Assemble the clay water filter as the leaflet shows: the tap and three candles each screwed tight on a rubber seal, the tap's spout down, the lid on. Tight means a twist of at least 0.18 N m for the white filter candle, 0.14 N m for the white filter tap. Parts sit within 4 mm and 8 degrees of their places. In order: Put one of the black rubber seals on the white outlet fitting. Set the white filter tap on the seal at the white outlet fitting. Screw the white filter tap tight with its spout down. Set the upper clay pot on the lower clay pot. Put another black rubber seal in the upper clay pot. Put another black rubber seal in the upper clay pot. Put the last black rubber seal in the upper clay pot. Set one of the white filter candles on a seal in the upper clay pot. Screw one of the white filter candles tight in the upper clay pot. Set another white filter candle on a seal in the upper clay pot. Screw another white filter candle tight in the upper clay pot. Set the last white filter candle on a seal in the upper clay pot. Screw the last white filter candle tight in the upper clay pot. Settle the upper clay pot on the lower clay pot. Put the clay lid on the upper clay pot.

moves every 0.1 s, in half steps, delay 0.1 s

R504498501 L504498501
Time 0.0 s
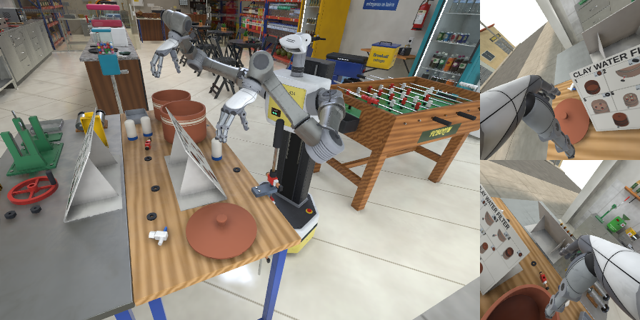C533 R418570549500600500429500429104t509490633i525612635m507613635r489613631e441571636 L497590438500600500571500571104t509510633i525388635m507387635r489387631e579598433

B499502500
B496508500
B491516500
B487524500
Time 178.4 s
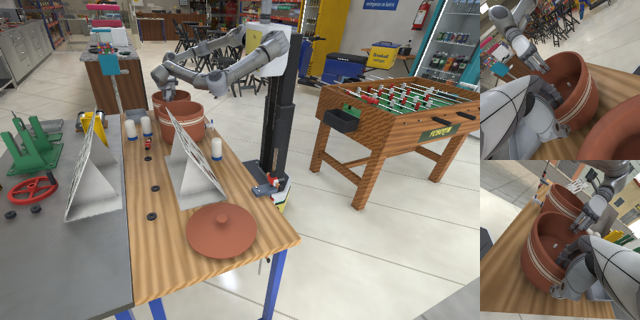C533 R390634674500600500511500401044t514521634i525580636m507581635r489543572e438572762 L396634615500600500511500401043t514479634i525419635m506420635r489457572e477582558

L504498499
R502496499
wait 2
Rt501504500i500496500m500497500 Lt501496500i500504500m500503500
Rt501506500i500494500m500495500 Lt501495500i500505500m500505500
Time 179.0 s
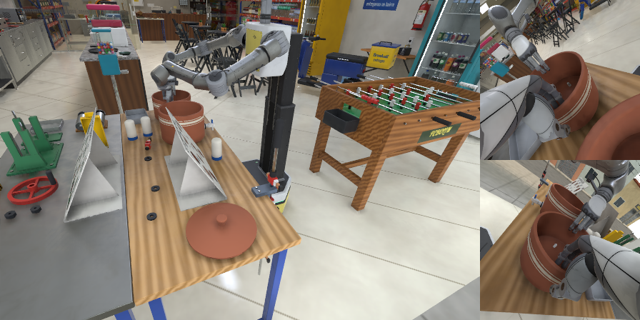C533 R390634674500600500511500401044t514521634i525580636m507581635r489543572e438572762 L396634615500600500511500401043t514479634i525419635m506420635r489457572e477583558

Lt501495500i500505500
Rt501505500i500494500m500495500 Lt501496500i500505500m500505500
Rt501505500i500494500m500495500 Lt500497500i500505500m500505500
Rt501505500i500494500 Lt500497500i500505500
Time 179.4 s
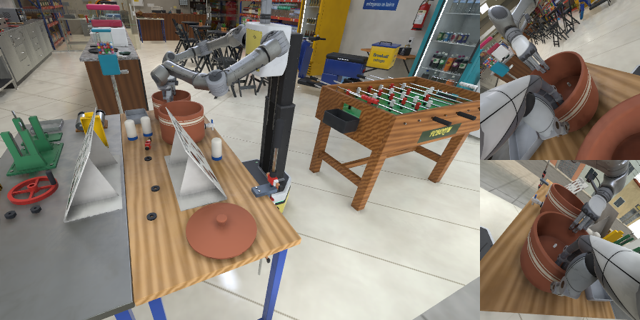C533 R390634674500600500511500401031t515527634i525573636m507575635r489543572e438572762 L396634615500600500511500401031t515473634i525426635m506426635r489457572e477583558

Rt501505500i500494500m500495500 Lt500497500i500505500m500505500
Rt501505500i500494500m500495500 Lt501497500i500505500m500505500
Rt501505500i500494500m500495500 Lt501497500i500505500
Rt501505500i500494500m500495500 Lt501496500i500505500m500505500
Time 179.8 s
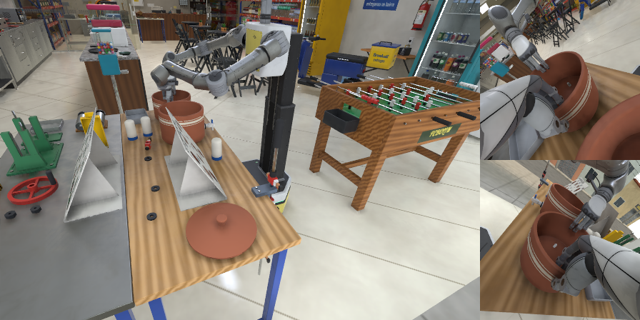C533 R390634674500600500511500401018t516533634i525566636m507569635r489543572e438572762 L396634615500600500511500401022t515470634i525432636m506432635r489457572e477583558

Rt501505500i500494500m500495500 Li500505500m500505500
Rt501505500i500494500m500495500 Lt501496500i500505500
Rt501505500i500493499m500495500 Lt501496500i500506500m500505500
Rt500500499m500495500 Li500506500m500505500
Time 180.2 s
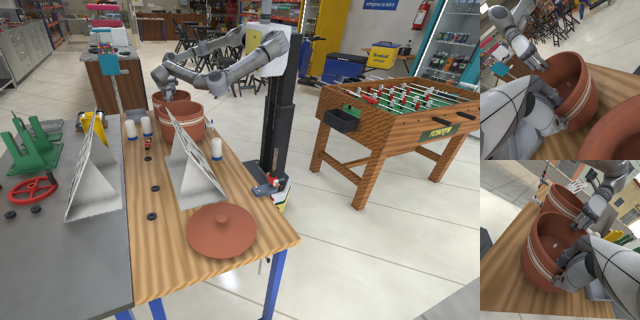C533 R390634674500600500511500401007t516538635i526559636m507563635r489543572e438572762 L396634615500600500511500401012t516466634i526438636m506437635r489457572e477583558

Rt500499499i500498499m500495500 Lt501496500i500501499m500505500
Rt500502499i499498499m500499500 Lm500505500
Rt502517495i498492497m500495497r500500498 Lt501496501m501500500
Rt504530489i496486495m499489494r500500497
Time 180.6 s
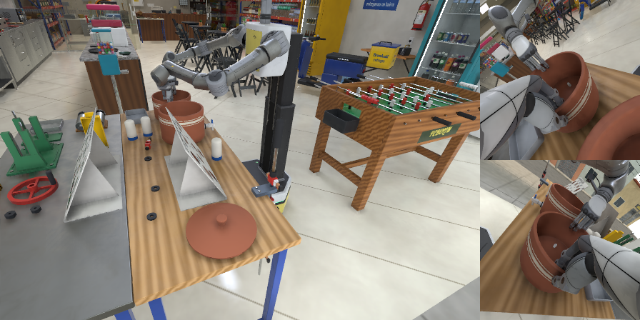C533 R390634674500600500511500401005t516538634i526558636m507560636r489543572e438572762 L396634615500600500511500401005t517462634i526438635m507441636r489457572e477583558

Rt505538482i495481491m499484490r500500497 Lt500499500m500502499
Rt504536483r500500497 Lt501488495i498507498m499509496r500500498
Rt504535483i495480491m497484491r500500497 Lt503475488i497513495m498515492r500500497
Rt504535483i495481491r500500497 Lt504466482i496518492m498519489r500500497
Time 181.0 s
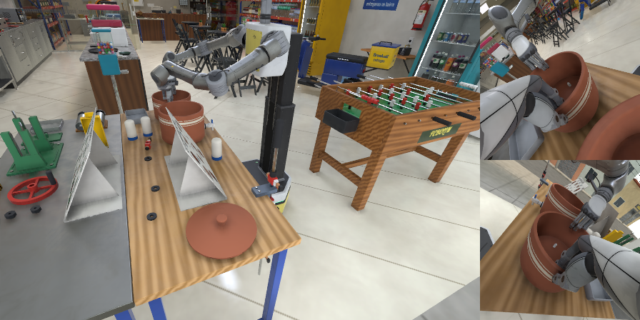C533 R390634674500600500511500401001t517540634i526557636m510558634r489543568e438572762 L396634615500600500511500401003t517459634i525439635m507441636r489456571e477583558

Rt505536482r500500497 Lt504467484r500500497
Rt505536482r500501497 Lt503468484r500500497
R504498499t505536482m500485492r500501497 Lt503469484r500500497
Rt505536482r500501497 Lt503468484i498516493r500500497
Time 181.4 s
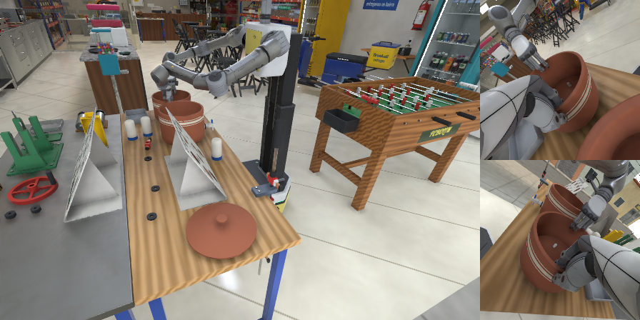C533 R390634674500600500511500401001t517540634i527556636m505559634r489544564e438572762 L396634615500600500510500401001t517458633i524440635m507442635r489456567e477583558

Rt504536482 Lt503469484r500499497
Rt504536482r500501498 Lt503469484r500499497
Rt504536482 Lt503469484r500499497
Rt504536482r500502499 Lt503469484m498518490
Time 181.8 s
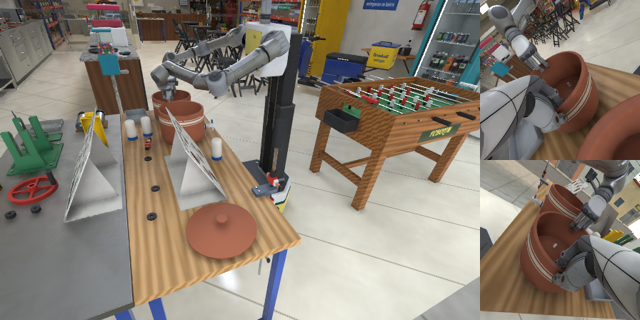C533 R390634674500600500511500401001t517540634i527556636m504559634r489545561e438572762 L396634615500600500511500401001t517458633i526440635m507442635r489456563e477583558

Rt504536482 Lt503469484r500499498
Rt504536482 Lt503469484
Rt504536482 Lt503469484r500498499
Rt504536482i493481491 Lt503469484
Rt504536482 Lt503469484
Rt504536482 L504494499t502469484
R504494499t503536482 L504492499t502469484
R506490498t503536482 L504486499t502469484
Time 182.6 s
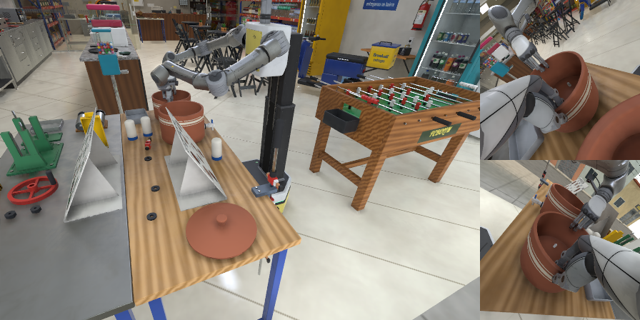C533 R390634674500600500511500401001t517540634i526556636m504559635r489547560e438572762 L396634615500600500511500401001t517458633i526440635m506442635r489453560e477583558

R506482498t503536482i494480490 L504478499t502469484
R506470498t503536482 L504466499t502469485
R504456499t503536482m502484491e498492501 L506452498t502469485
R506442500t503536482 L508442499t502468485
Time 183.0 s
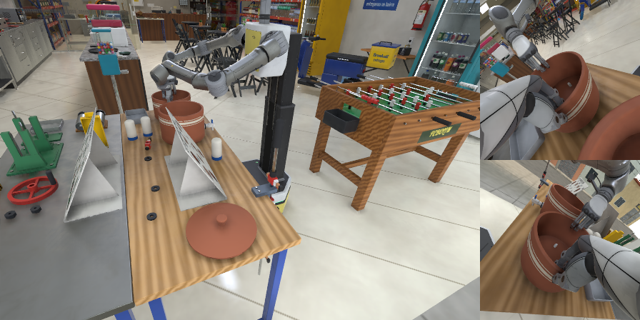C533 R390633674501600500511500401001t517540634i527556636m504559635r489547560e438571763 L396632615500600500511500401001t517458633i526440635m506442636r489453560e477582557

R509430501t503536482 L508430499t502469485
R504428501t502537482m504483490 L506428498t502469485
R502432499t502537482 L504432499t502469485
R502434499t502536482m503484491 L504438499t502469485
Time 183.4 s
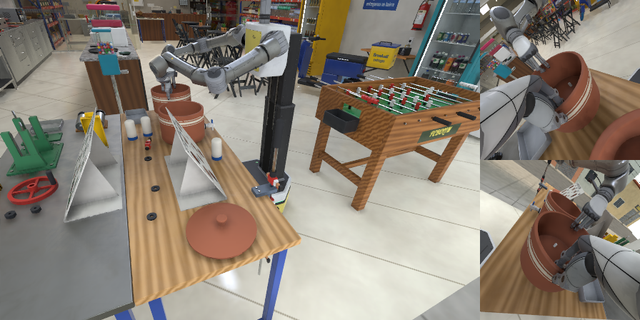C533 R390621674500600500511500401001t517540634i527556636m503559635r489547560e437567765 L396621615500600500510500401001t517458633i526440635m506442636r489453560e476577554

R504434499t502536482m498488494 L506436498t502469484
R506434498501498502500t502536482i493480490m498488493 L508434497500498500500t502469484
R508434497t502537482m502485491 L509434495t501469485
R509430490500498500500t502536482m501486492 L513430489500498500500t501469485e491466493
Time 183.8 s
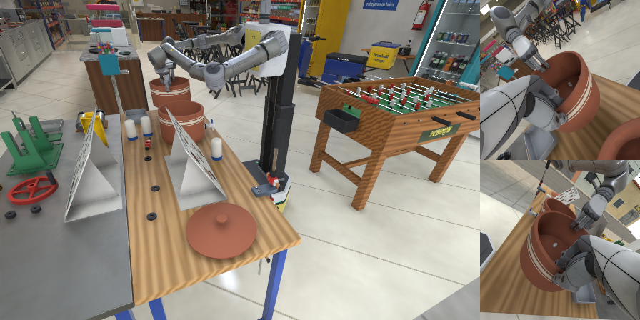C533 R390610673500600500511500401001t517540634i527556636m505558635r489547560e436561765 L396609615500600500511500401001t517458633i526440635m506442636r489453560e475572553

R510426479500496500500t502536482 L516424479500496500500t501469485e499464481
R511420466500494500500t502536482m500487493 L524420468500494500500t501469485e507466472
R514416457500492500500t502536482i493479489m496490495 L530418459500492500500t501469485e513466465
R516420450500490500500t502536482 L535420451500490500500t501469485e521468458
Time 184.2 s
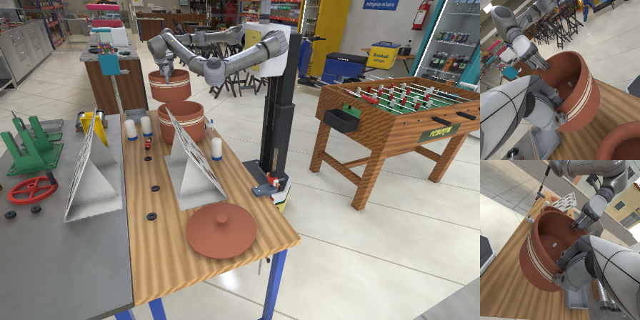C533 R390596669500600500514500401001t517540634i527556636m510558634r489547560e433555763 L399596611500600500514500401001t517458633i526440635m506442636r489453560e476566547

R518428444500488500500t502536482 L540428447500488500500t501469484e526472454
R519446436502486499500t502536482i494479490m498488494 L544444441500486500500t501469484e535484451
R520462427502484499500t502536482 L548462433500486500500t501469484e545494447
R522476420500484500500t502536482 L552476428500484500500t501469484e552498445
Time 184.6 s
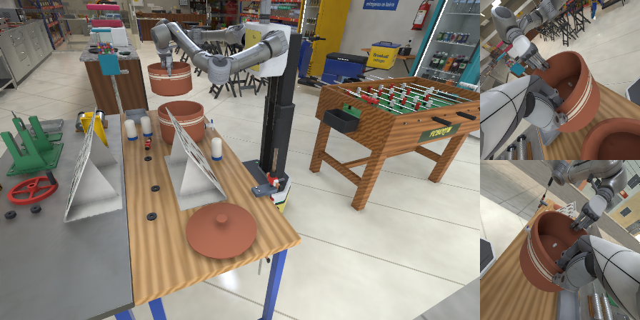C533 R393583657500600500523500403001t517540634i526556636m507558634r489547560e426551753 L406583600500600500523500403001t517458633i526440635m506442636r489453560e483562536

R522484415501484502500t502536482i496479490 L554486425502482499500t501469484e560502444
R523488413499484503500t502536482 L555488424502482499500t501469484e564502447
R524488415498484501500t502536482 L558490426499484498500t501468484e564504453
R524488415500484500500t502536482i496480490 L557488428499484498500t501468484e566498454
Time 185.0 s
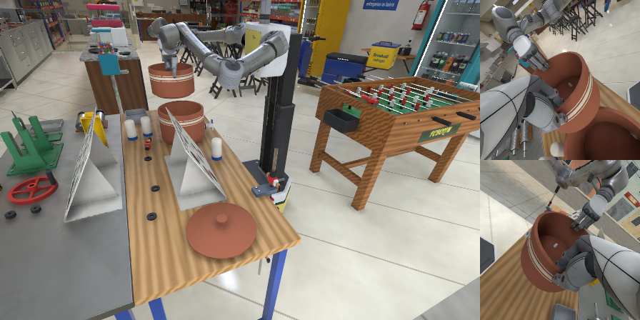C533 R396582639500600500535500406001t517540634i524556636m507558634r489547560e419552736 L417582583499600500535501406001t517459633i526441635m506442636r489453560e497563523

R524488415501484502500t502536482 L555488429499484498500t501468484
R524488415499484503500t502536482 L554488427500484500500t500468484
R523486413499482503500t502536482 L552488428500482500500t500468484
R524488415500482500500t502536482 L553490430499482498500t500469484
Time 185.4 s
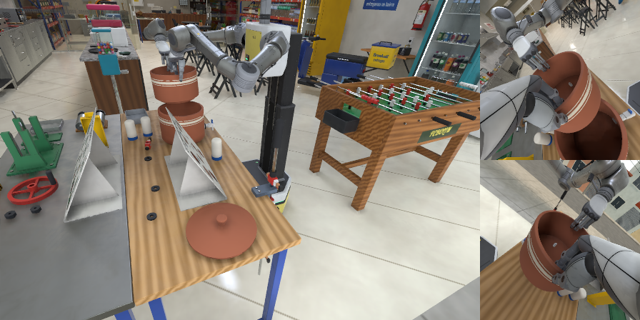C533 R401582620500600500547500412001t517540634i526556636m507558635r489547560e415552717 L428582567500600500546501411001t517459633i526440635m506442636r489453560e513562513

R525488416500484500500t502536482 L552490432499484498500t500468484
R523490428499486503500t502536482 L545490443498486501500t500469484
R519490442499488503500t502536482 L537490457498488501500t500468484
R513490465t502536482 L526490473499492498500t500468484
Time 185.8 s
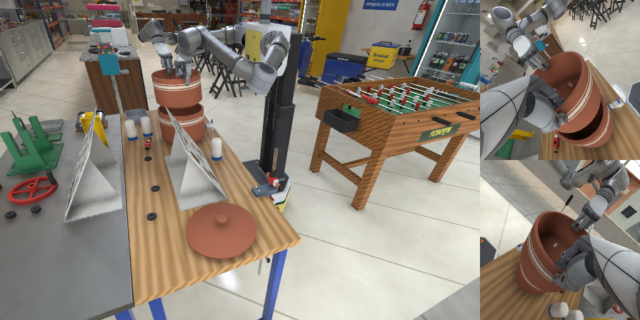C533 R405582601500600500557500418001t517540634i526556636m507558635r489547560e414551698 L438582552499600500557501418001t517459633i526441635m506442636r489453560e530561507

R507492485498496501500t502537482 L515490488499496498500t500468484i497515493
R504490499t502536482 L506490500t500468484
Rt502536482 Lt500468485
Rt502536482 Lt500468485
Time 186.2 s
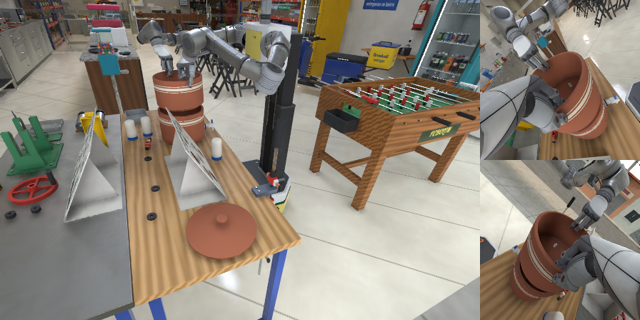C533 R406583594500600500561500420001t517540634i526556636m507558635r489547560e415551691 L442583547500600500560500420001t517459633i527441635m506443636r489453560e535560505

Rt502536482 Lt500468485
Rt502536482 Lt500468484
Rt502536482 Lt500468484
Rt502536482 Lt500468484
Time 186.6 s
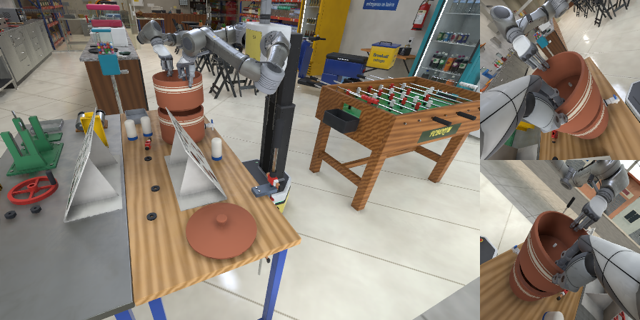C533 R406583594500600500560500420001t517540634i526556636m507558635r489547560e415551691 L442583547500600500560500420001t517459634i527441635m506443636r489453560e535560505

Rt502536482 Lt500468484
Rt502536482 Lt500468484
Rt502536482 Lt500468484
R505488507t502536482 Lt500468484
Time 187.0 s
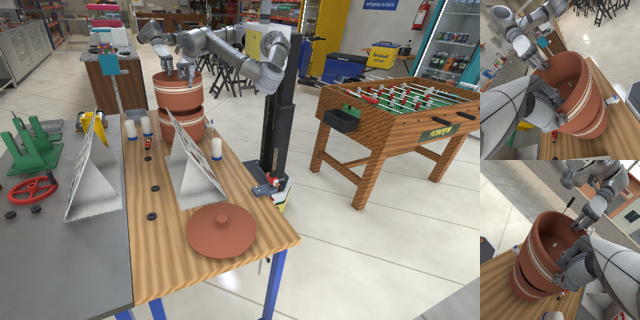C533 R406583594500600500560500420001t517540634i526556636m507558635r489547560e415551691 L442583547500600500560500420001t517459634i527441635m506443636r489453560e535560505

R504486511t502536482 Lt500468484
R504486511t501536482 Lt500468484
Rt501536482 Lt499469484
Rt501536482 Lt499469484
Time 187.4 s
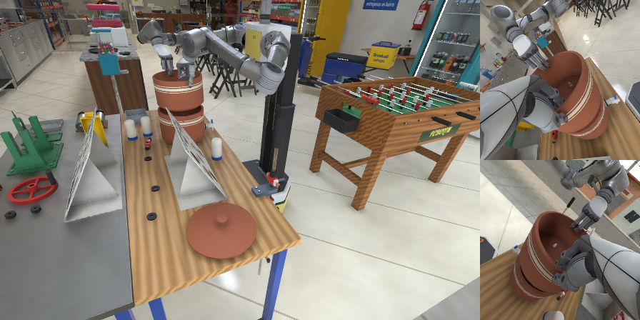C533 R406583595500600500560500420001t517540634i526557636m508559635r489547560e415551692 L442583547500600500560500420001t517459633i527440635m506442636r489453560e535560505

Rt501536482 Lt499469484
Rt501536482 Lt499469484
R503490508t501536482 L505490502t499469485
R503494508t501536482 L503492503t499469485
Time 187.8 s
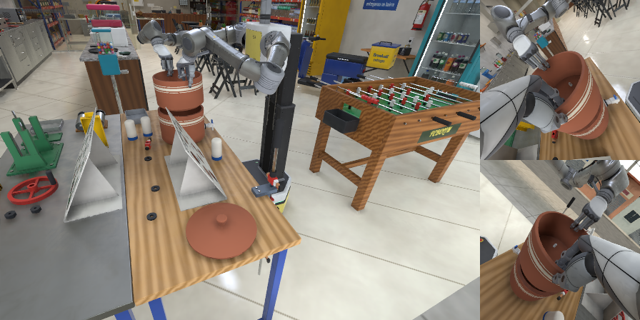C533 R406583595500600500560500420001t517540634i526557636m508559635r489547560e415551692 L442583547500600500560500420001t517459633i527440635m506442636r489453560e535560505

R501498508t501535482m498487493 L502496506t499469485
R498500507t501535482 L502500506498498501500t499469485
R498502507t501535483 L502502506t499469485
R498502507t501535483 L501502504t499469485
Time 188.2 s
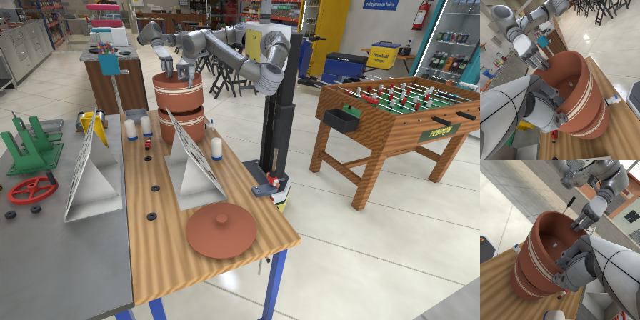C533 R405585595500600500561500420001t517540634i526557636m506559635r489547560e415552692 L441585548500600500561500420001t517459633i527441635m506442636r489453560e535561506

R500502506t501535483 L503502503t499469485
R500502506t501535483 L504502505t499469485
R503502508501498502500t501535483 L506502504t499469485
R503502508t501535483 L506502504t499469485
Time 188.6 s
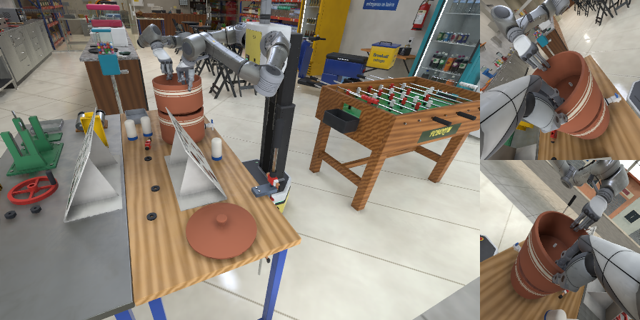C533 R405588595500600500561500421001t517540634i526557636m506559635r489547560e415553692 L440588548500600500561500421001t517459633i527440635m506442636r489453560e535563506

R502502506500500500500t501535483 L505502502t499469485i495516493
R502502506t501535483 L505502502t499469485
R503502508t501535483 L505500502t499469485
R503502508t501535483 L505500502t499469485
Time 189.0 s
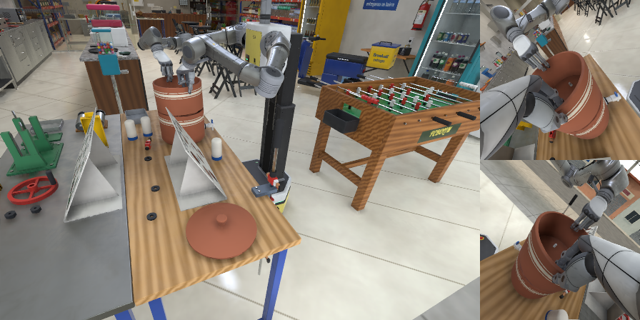C533 R405591595500600500561500421001t517540634i526557636m506559635r489547560e415555692 L440591548500600500561500420001t517458633i525440635m506442636r489453560e535564506

R505500507t501535483 L505500502t499469485
R505498507t501535483 L505498502t499469485
R502498506t501535483 Lt499469485
Rt501535482 Lt499469485
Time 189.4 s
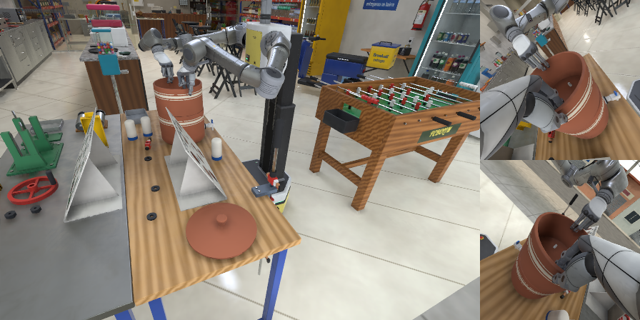C533 R405592595500600499561499421001t517540634i526557636m506559635r489547560e416556692 L441592548500600500561500420001t517459633i525440635m506442636r489453560e536566506

Rt501535482 Lt498469485
Rt500535482i494479489 Lt498469485
R500506506t500531486i494481491m500488494 L503500501t498473488i498514494m499516491
Rt499515495i498491497m500494498 Lt499487495i499507497m500508496
Rt500499500i499500500m499500500 Lt500501500i499500500m499500500
Ri498501500m499501500 L503500503i499499500m499499500
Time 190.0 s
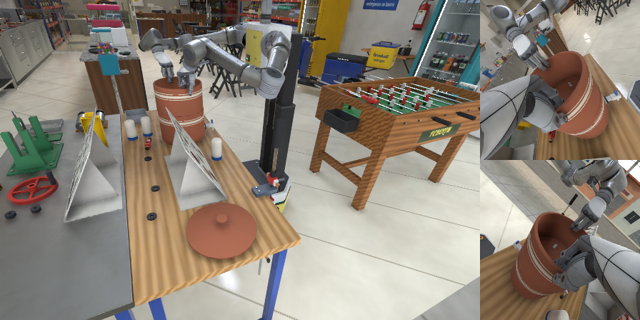C533 R405592595500600499561499421001t517540634i529556636m508559635r489547560e416556692 L441593548499600500561500420001t517459634i526440635m508442636r489453560e536566507

Ri499501500m499501500
Rt500499500i499500500 Lt500500499i500499500m500499500
Rt500498500i499501500m500501500 Lt500501500i500498500m499499500
Rt499494500i500506499m500505500r500499502 Lt499505500i500494500m499494500r500501502
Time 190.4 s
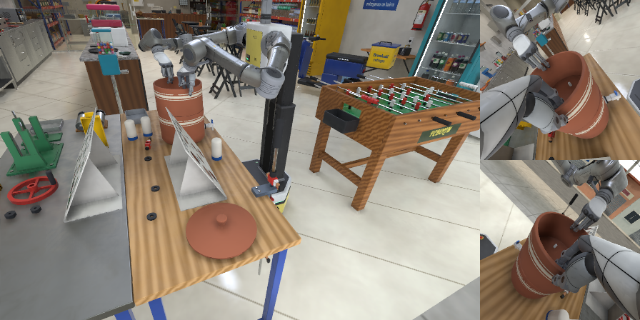C533 R405592596500600499561500421005t517539634i527560637m506561635r489547560e416556692 L441593548500600500561500421005t517461634i525438635m507440636r489453560e536566507

Rt499493500i500509498m500510499r500498505 Lt498509501i500490500m500488499r500502505
Rt499491499i499517498m500513499r500497507 Lt498511500i501488500m501487499r500501506
Rt499491500i499513500m500512500r500498507 Lt498511500i501489500m501488499r500501506
Rt499493500r500499506 Lt499507500i501494500r500501505
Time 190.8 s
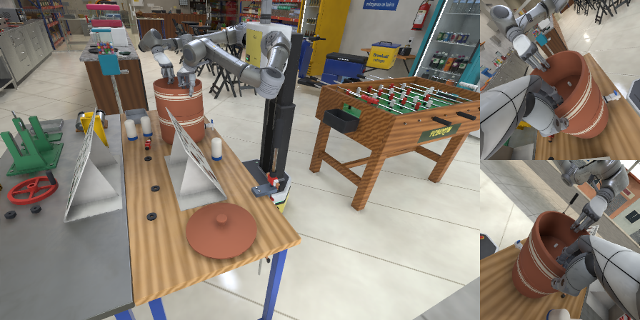C533 R405593596500600500561500421022t515532634i526569635m506570635r489545565e416556692 L441593548500600500561500421023t515469634i525429635m506430635r489455565e536566507

Rm500502501 Li500498500m500497500r500502504
Lr500501503
Rr500500501
R501490504 L501490502r500500501
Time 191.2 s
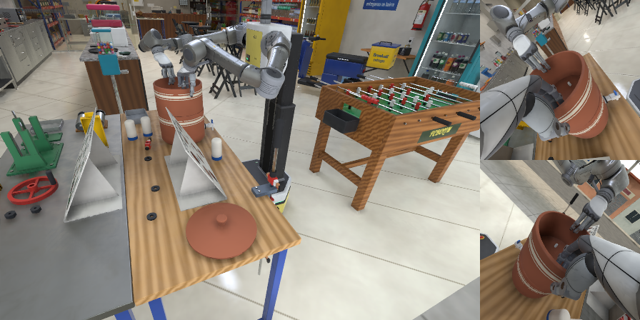C533 R405593596500600500561500421036t514525634i525577636m506577636r489544571e416556692 L441593548500600500561500421036t514476634i526423635m507423635r489456570e536566507

R501480504 L501480504
R503464503 L501464504
R503448503 L501448504
R501434504 L501434502
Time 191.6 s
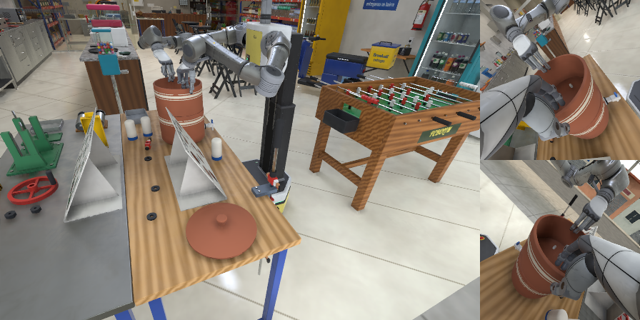C533 R405588596500600500561500421036t514525634i525577636m506577636r489543571e415554692 L441588548500600500561500421036t514476634i526423635m507423635r489457571e535564506

R501426504 L503426501
R501434504 L501432504
R501448504 L501446504
R501466504 L501466504
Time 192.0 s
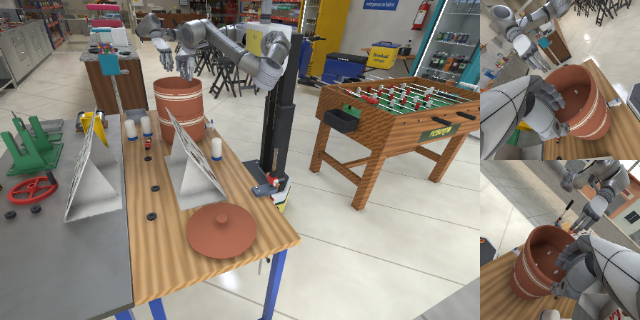C533 R405574596500600500561500421036t514525634i525577636m506577636r489543571e415546691 L441574548500600500561500420036t514476634i526423635m507423635r489457571e532557505

R501482502 L501482502
hold
hold
hold
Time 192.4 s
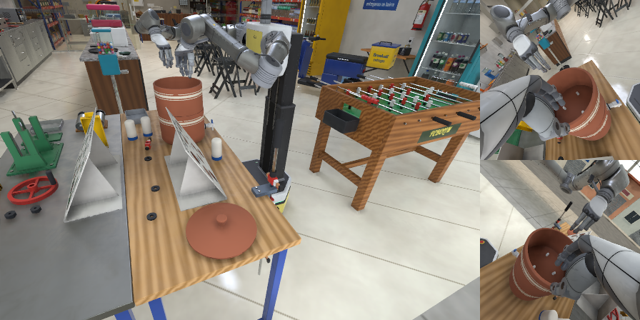C533 R405570596500600500561500421036t514525634i525577636m506577636r489543571e415543690 L441570548500600500561500421036t514476634i526423635m507423635r489457571e531554505

hold
hold
L500498506
R501500502 L501498508
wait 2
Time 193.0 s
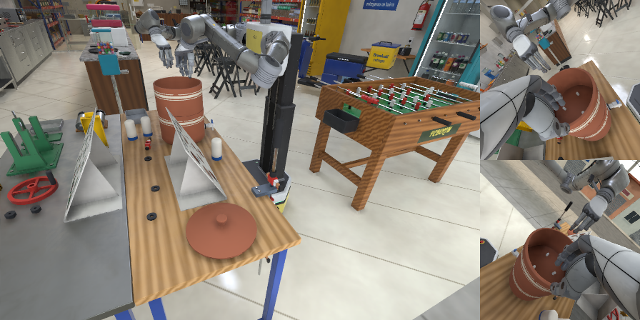C533 R405571596500600500561500421036t514525634i525577636m506577636r489543571e415543690 L441570548500600500561500421036t514476634i526423635m507423635r489457571e531554505

hold
B500501498
B498506492
B495513483
B492521472
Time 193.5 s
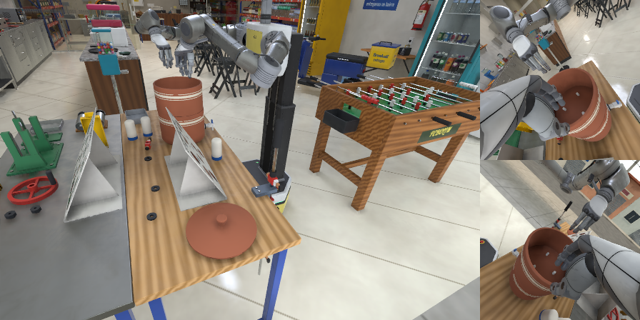C533 R404571597500600500560500420036t514525634i525577636m506577636r489543571e416543690 L440570549500600500560500420036t514476634i526423635m507423635r489457571e530555505

B490528463
B488535454
L502498499 B486540447
B484546439
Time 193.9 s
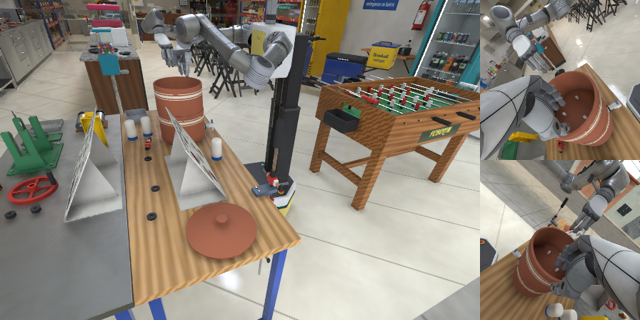C533 R407571604500600500551500414036t514525634i525577636m506577636r489543571e428543696 L437570553500600500551500414036t514476634i526423635m507423635r489457571e521554499

B483551433
B483555428
B482557424
B481559421
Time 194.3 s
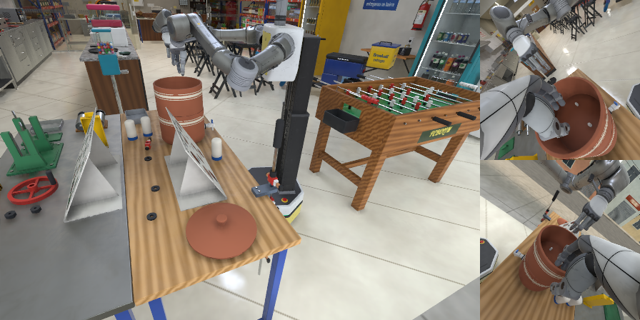C533 R412571616500600500533500406036t514525634i525577636m506577636r489543571e451543702 L432570560500600500533500405036t514476634i526423635m507423635r489457571e504554490

B481561420
B481561420
B481560421
B481558424
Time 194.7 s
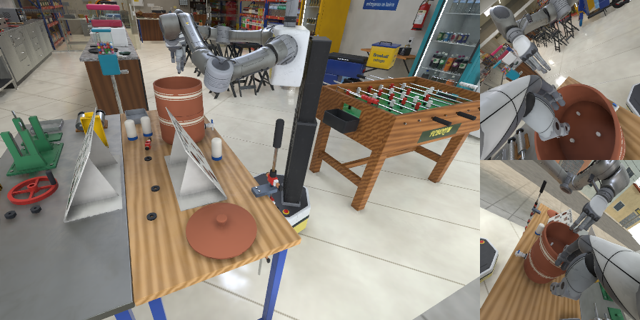C533 R422571628500600500509500400036t514525634i525577636m506577636r489543571e481543703 L428570569500600500509500400036t514476634i526423635m507423635r489457571e480554485

B482555428
B484551432
B485546438
B486541445
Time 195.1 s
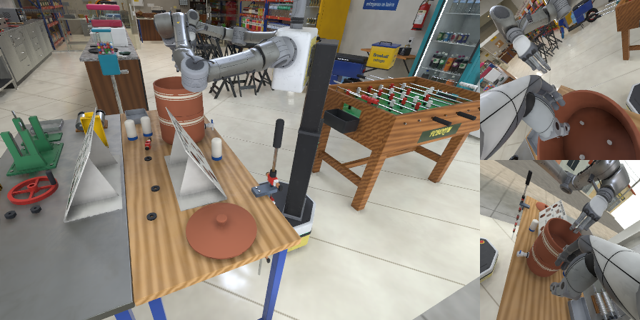C533 R434571637500600500487500401036t514525634i525577636m506577636r489543571e507544697 L426570579500600500487500401036t514476634i526423635m507423635r489457571e459555485

B488535453
B490529462
B492522471
B494514481
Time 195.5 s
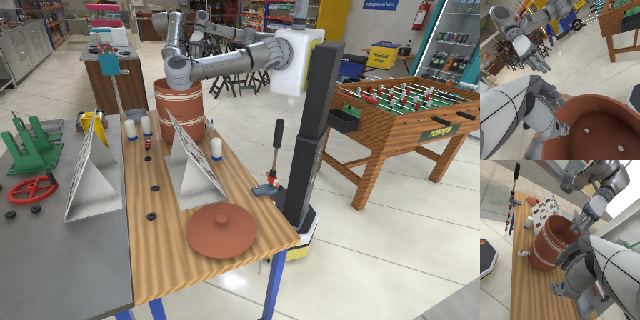C533 R442571642500600500473500404036t514525634i525577636m506577636r489543571e524544691 L426570585500600500472500404036t514476634i526423635m507423635r489457571e445554488

B497507491
hold
hold
hold
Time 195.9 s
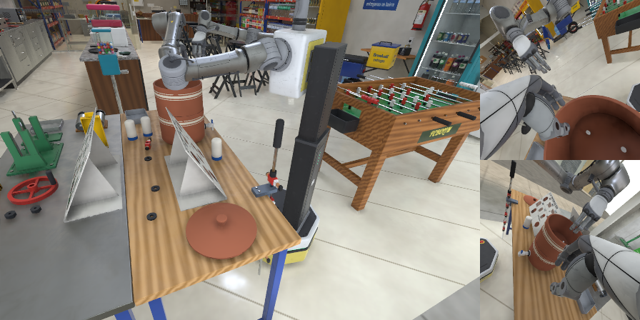C533 R444571643500600500469500405036t514525634i525577636m506577636r489543571e528544689 L426570587500600500469500405036t514476634i526423635m507423635r489457571e441554489

hold
hold
hold
hold
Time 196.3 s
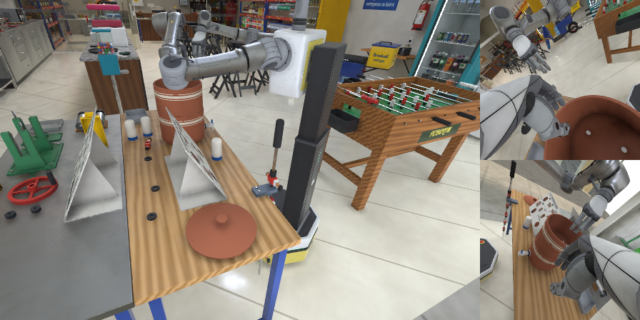C533 R444571643500600500469500405036t514525634i525577636m506577636r489543571e527543688 L426570587500600500469500405036t514476634i526423635m507423635r489457571e442554488

hold
Li500499500
Lt499505501i499493502m500507496
Lt497516502i496480503m499522482
